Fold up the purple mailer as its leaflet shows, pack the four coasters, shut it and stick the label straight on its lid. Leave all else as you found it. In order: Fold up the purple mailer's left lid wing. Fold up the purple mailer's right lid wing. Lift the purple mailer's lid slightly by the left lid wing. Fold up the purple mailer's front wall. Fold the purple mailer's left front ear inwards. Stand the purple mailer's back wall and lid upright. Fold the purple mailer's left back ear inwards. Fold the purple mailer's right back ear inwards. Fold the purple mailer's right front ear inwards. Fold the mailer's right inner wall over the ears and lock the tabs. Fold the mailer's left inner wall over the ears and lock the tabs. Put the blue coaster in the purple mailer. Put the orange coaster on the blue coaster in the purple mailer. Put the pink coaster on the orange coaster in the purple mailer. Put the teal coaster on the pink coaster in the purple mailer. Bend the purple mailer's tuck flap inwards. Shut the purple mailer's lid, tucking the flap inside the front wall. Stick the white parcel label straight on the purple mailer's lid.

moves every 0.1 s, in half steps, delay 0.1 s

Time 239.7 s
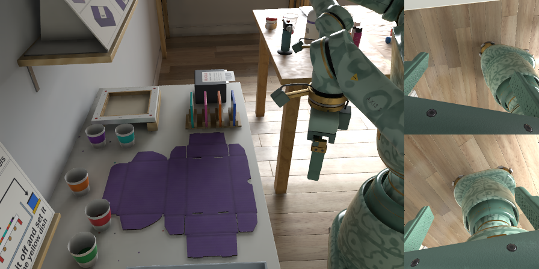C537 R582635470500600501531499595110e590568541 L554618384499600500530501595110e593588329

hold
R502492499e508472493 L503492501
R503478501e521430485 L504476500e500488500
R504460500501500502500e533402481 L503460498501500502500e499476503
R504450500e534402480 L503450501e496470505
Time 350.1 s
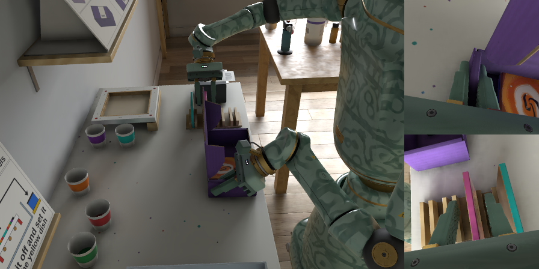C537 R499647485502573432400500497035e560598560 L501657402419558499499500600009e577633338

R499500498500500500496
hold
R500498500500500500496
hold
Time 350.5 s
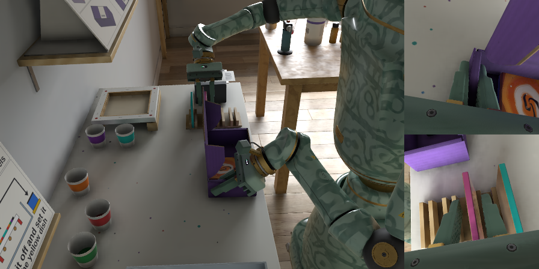C537 R499647485502573432400500497027e559598560 L501657402419558499499500600009e577633338

R500500500500500500496
hold
R500500500500500500496
hold
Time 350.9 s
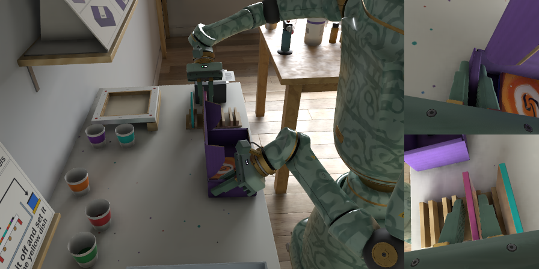C537 R499647485502573432400500497019e559598560 L501657402419558499499500600009e577633338

R500500500500500500496
hold
R499500498500500500497
hold
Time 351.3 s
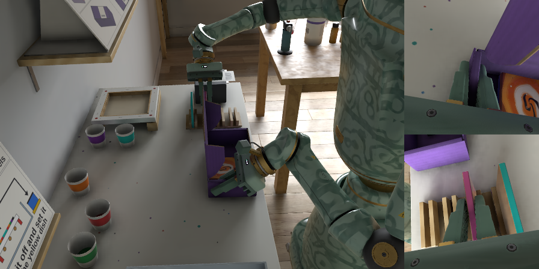C537 R499647486502573432400500497008e560598560 L501657402419558499499500600009e577633338

R500498500500500500497
hold
R500496500
R500480500
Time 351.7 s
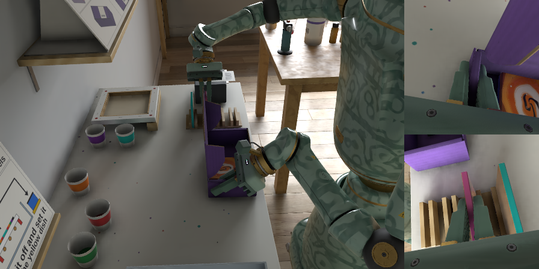C537 R499647485502573432400500497008e560598560 L501657402419558499499500600009e577633338

R500460500
R501442497e498468508
R503434494500502500500
R507440491
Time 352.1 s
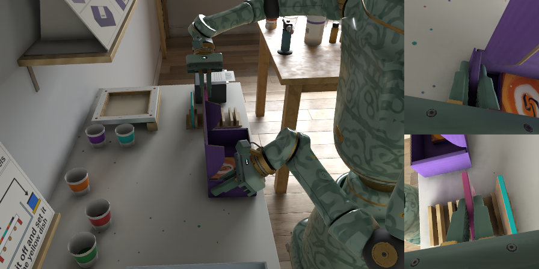C537 R499638485501573432400500498008e559594561 L501657402419558499499500600009e577633338

R513456487501502502500
R532476467499502505500
R555488447499502510500
R572494434499504514500
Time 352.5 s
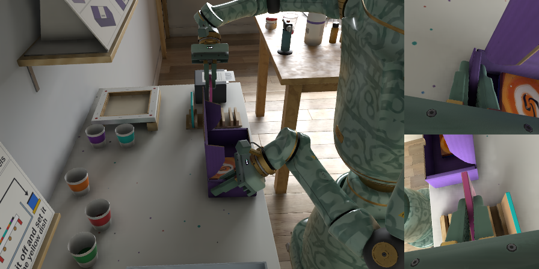C537 R505630480498573432400497499008e561590563 L501657402419558499499500600009e577633338

R577494426499504517500
R560498420498504520500
R534500412499504522500
R514504401498504524500
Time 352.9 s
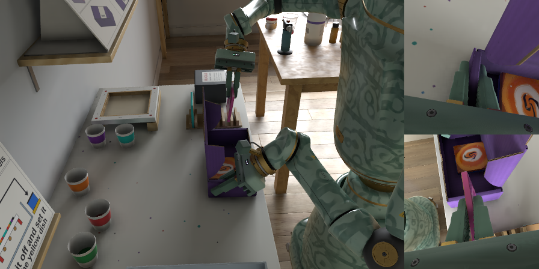C537 R518630464486572432402483503008e562591564 L501657402419559499499500600009e577633338

R502506394497504527500
R499504392496504528500
R496506398497504527500
R488514417500504523500
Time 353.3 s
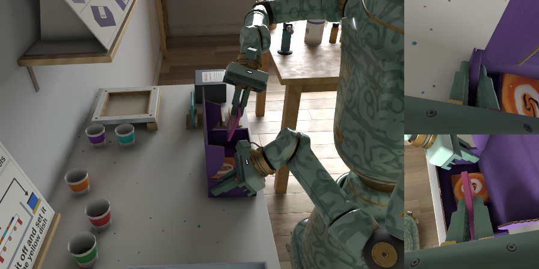C537 R519631441470566431407464506008e551598552 L501657402419559499499500600009e577633338

R479526433503504521500
R470538446505504520500
R467542452507502519500
R473540467505502513500
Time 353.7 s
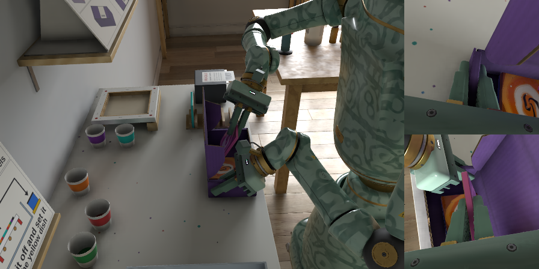C537 R515635428460562433413451507008e545608536 L501657402419559499499500600009e577633338

R481536483502502508500
R485536495
R488536500
R494522501
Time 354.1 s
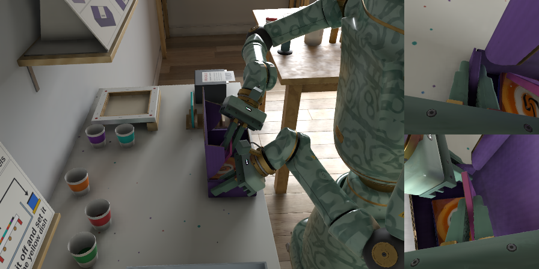C537 R511644423455561434416446507008e545613530 L501657402419559499499500600009e577633338

hold
hold
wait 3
R499500498500500500540
R499500498500500500540
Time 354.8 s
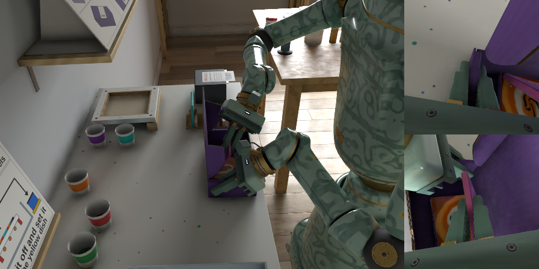C537 R510646423455561435416446506008e546615530 L501657402419559499499500600009e577633338

R500500500500500500540
hold
R500500500
hold
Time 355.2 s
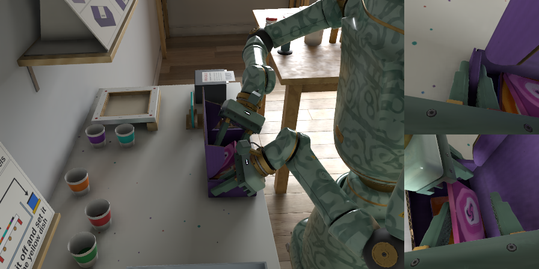C537 R510646423455561435416445506050e546615530 L501657402419559499499500600009e577633338

R500504500505504497500
R500514504510512489500e488492484
R501520506514516485500
R501522506516516484500
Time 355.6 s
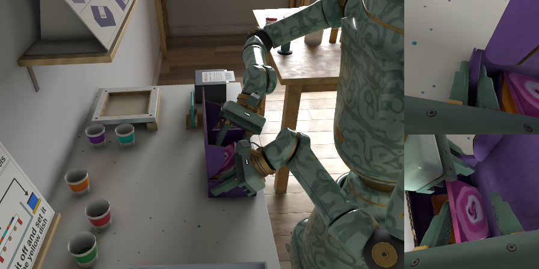C537 R510648424455566440414449509050e545614529 L501657402419559499499500600009e577633338

R504522502513512483500
R507522500510508482500
R510520501510506482500
R514516501509504481500
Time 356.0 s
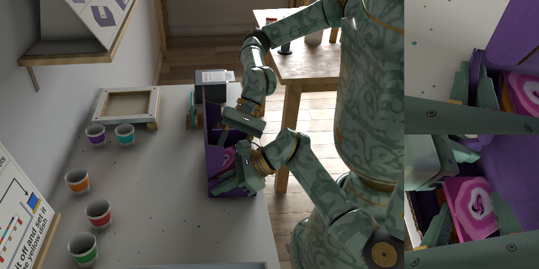C537 R512653424460577450409460512050e542613524 L501657402419559499499500600009e577633338

R516510500505502481500
R521506499501500483500
R516504500500500488500
hold
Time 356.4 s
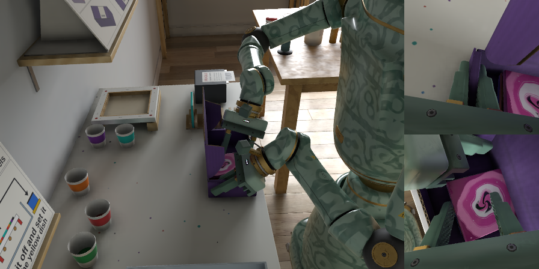C537 R515655425469583453405471512050e541611522 L501657402419559499499500600009e577633338

R503500501
hold
hold
hold
R502476503498500504500
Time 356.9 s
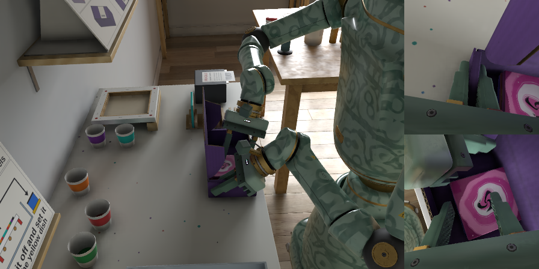C537 R516655425470583453405473512050e541611522 L501657402419559499499500600009e577633338

R505454509494502510500
R510442517490502515500
R515442529486500515500
R511452554487496501500
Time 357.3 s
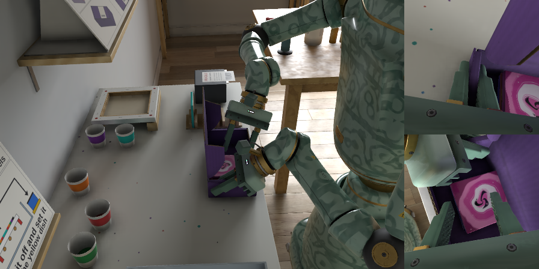C537 R517647427464579450407467514050e541609526 L501657402419559499499500600009e577633338

R506464580490492483500
R503466603493488472500
R503466612492486467500
R501468599492486470500
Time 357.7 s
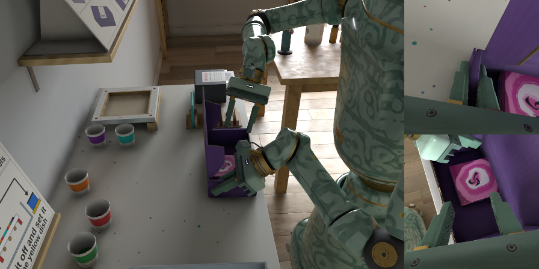C537 R519638443473577443404475512050e548602545 L501657402419559499499500600009e577633338

R492474581493490476500
R470484567493492483500
R441496561494492490500
R419502564493492492500
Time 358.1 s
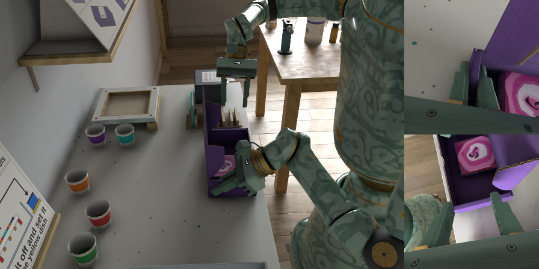C537 R517633461491577437400493505050e557595559 L501657402419559499499500600009e577633338

R408502573493492492500
R410506583493494492500
R416512589496494493500
R424518596
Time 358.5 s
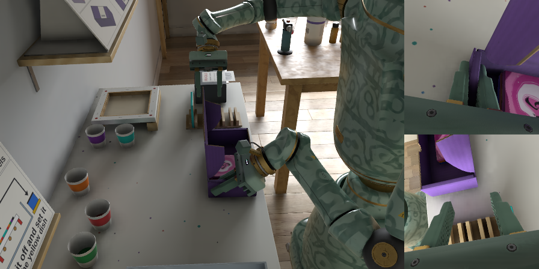C537 R499633477500574432400499500050e557595558 L501657402419559499499500600009e577633338

R436520596500498500500
R462514562
R487506522
hold
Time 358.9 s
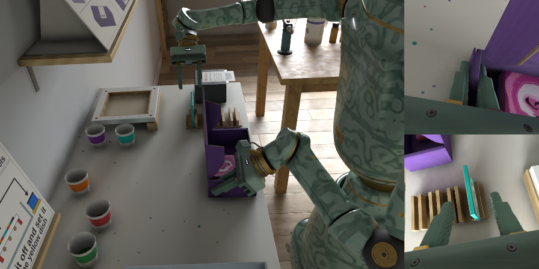C537 R487637495503572431400501497050e554596555 L501657402419559499499500600009e577633338

hold
R506508487502500499496
R511518475
R509524472500500500496
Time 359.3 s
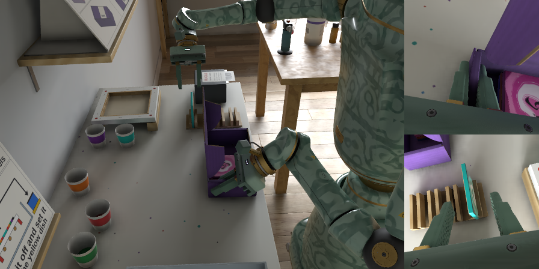C537 R487637495502573432400500497050e554596555 L501657402419559499499500600009e577633338

R505524476500500500496
R503524477500500500496
R502526476500500500496
R500526477500500500496
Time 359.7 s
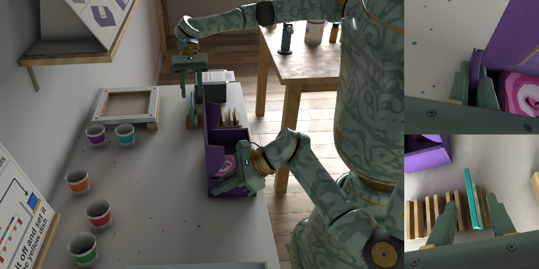C537 R488642489503573432400501497040e554599554 L501657402419559499499500600009e577633338

R499524479500502500496
R500516488500502500496
R501504495500500500496
R500498500501500502496
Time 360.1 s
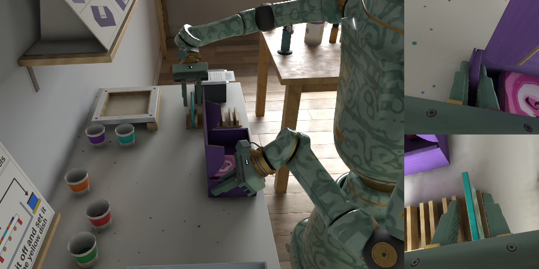C537 R488647485502573432400501498032e553602552 L501657402419559499499500600009e577633338

R500498500
R500500500500500500500
R500500500500500500496
hold
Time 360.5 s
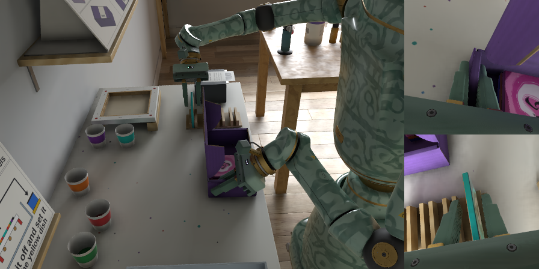C537 R488647485502573432400500498028e553602552 L501657402419559499499500600009e577633338

R500500500500500500496
hold
R499500498500500500496
hold
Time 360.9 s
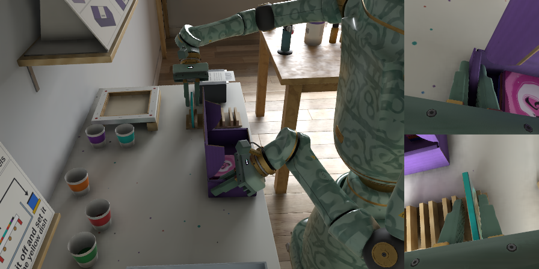C537 R488647485502573432400500498020e553602552 L501657402419559499499500600009e577633338

R500498500500500500496
hold
R500500500500500500497
hold
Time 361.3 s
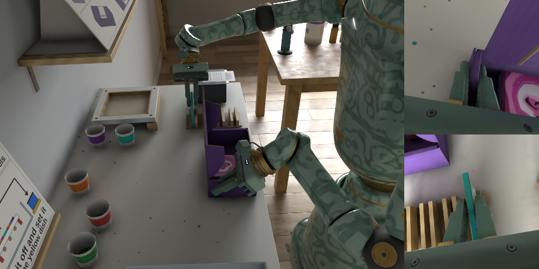C537 R488647485502573432400500498012e553602552 L501657402419559499499500600009e577633338

R500500500500500500497
hold
R500498500
R500482500
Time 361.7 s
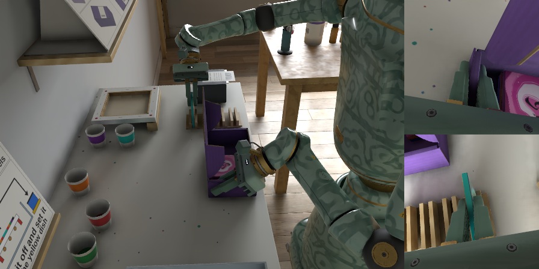C537 R488647485502573432400500498008e553602552 L501657402419559499499500600009e577633338

R499462498
R501442497
R504432495e498466513
R506440494500502500500e498466513
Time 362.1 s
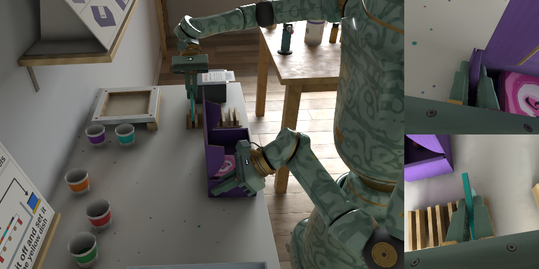C537 R488640485502573432400500498008e553599553 L501657402419559499499500600009e577633338

R512456488
R535474477499502505500
R560488464499502510500
R584494453500504512500
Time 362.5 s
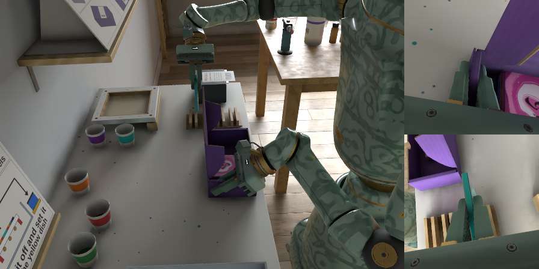C537 R494630481498573432400497500008e554594557 L501657402419559499499500600009e577634338

R596496446500504512500
R597496445498502513500
R587496446498502513500
R556498441498502513500
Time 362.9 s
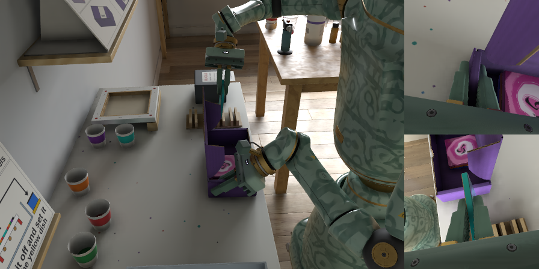C537 R513629469489572432401488502008e562595564 L501657402419559499499500600009e577634338

R526502429499502517500
R507506410499502522500
R500504398498504524500
R497504393497504527500
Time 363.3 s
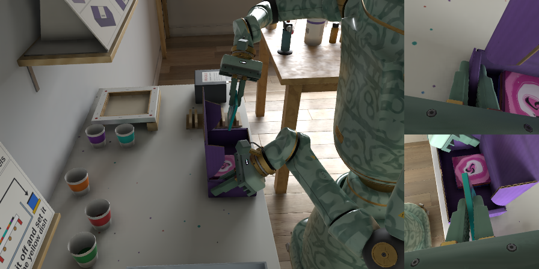C537 R519630453478570432404474505008e558598559 L501657402419559499499500600009e577634338

R493506395498506529500
R486516409500504528500
R474526425503504524500
R469532439505502520500
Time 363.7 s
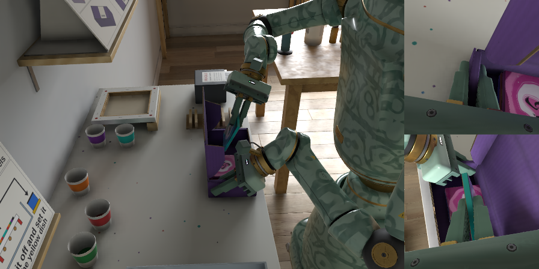C537 R517632434464564432410457507008e548608542 L501657402419559499499500600009e577634338

R472532452506502518500
R478530471504502511500
R487530489503502505500
R488532500
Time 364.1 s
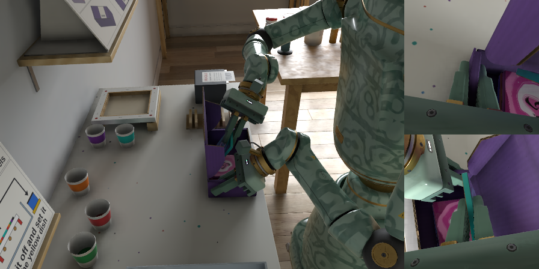C537 R511639423455561435416446507008e546615530 L501657402419559499499500600009e577634338

R491530501
R495520499
hold
hold
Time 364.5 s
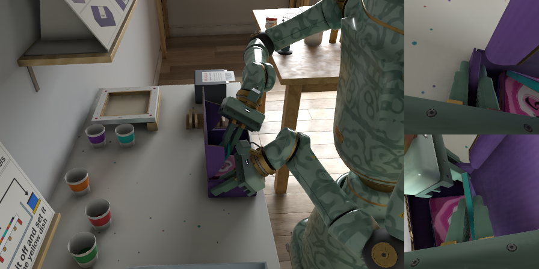C537 R510644423455561435416446507008e547617529 L501657402419559499499500600009e577634338

R498502501500500500540
R498500501500500500540
R500500500500500500534
hold
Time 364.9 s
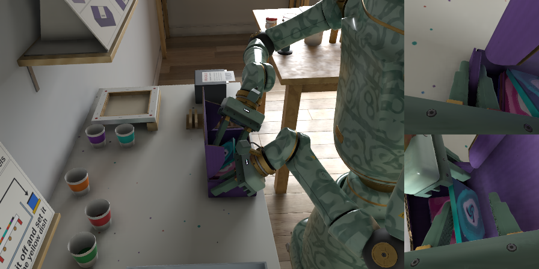C537 R510644423455561435416446507048e547618529 L501657402419559499499500600009e577634338

R500502500
R499508503506508494500
R501518506512514486500
R501522506516516484500
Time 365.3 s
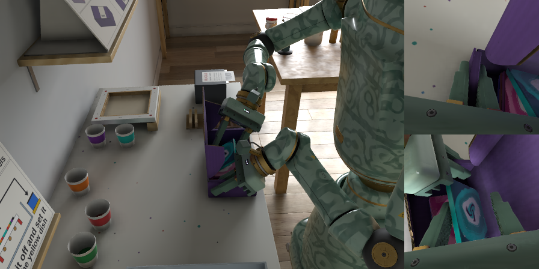C537 R510645423454563437416447508050e547618529 L501657402419559499499500600009e577634338

R502522503515514482500
R505522501513512483500
R509520499510508482500
R512518500509504481500
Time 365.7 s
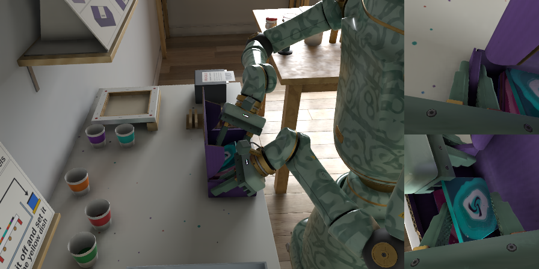C537 R511650424457575449411457512050e544617523 L501657402419559499499500600009e577634338

R514514501507502480500
R519510500504502484500
R521504499501502486500
R513502499
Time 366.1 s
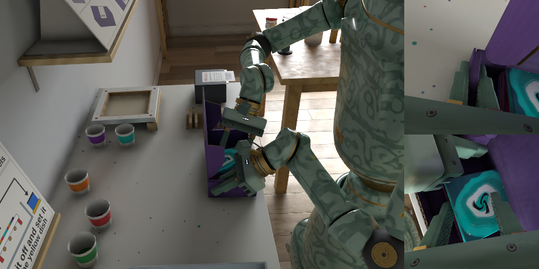C537 R514653424467582454406469512050e543615521 L501657402419559499499500600009e577634338

hold
hold
hold
R501484502498500501500
R504466507496500505500
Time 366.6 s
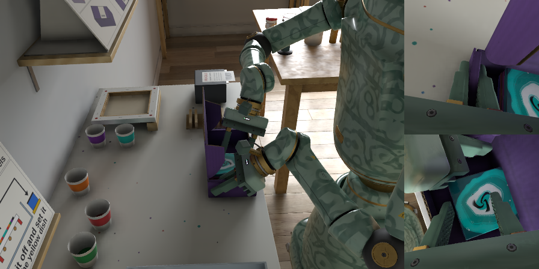C537 R515653424469583454405472513050e543615521 L501657402419559499499500600009e577634338

R511452514490502515500
R516448519485502523500
R511466514489502516500
R503488505
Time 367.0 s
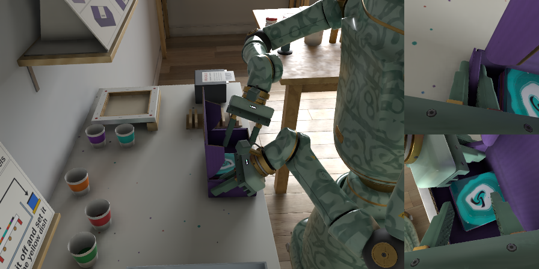C537 R518644427461577449408464516050e544614526 L501657402419559499499500600009e577634338

hold
hold
R497450499496488493495
R493398500491478485500
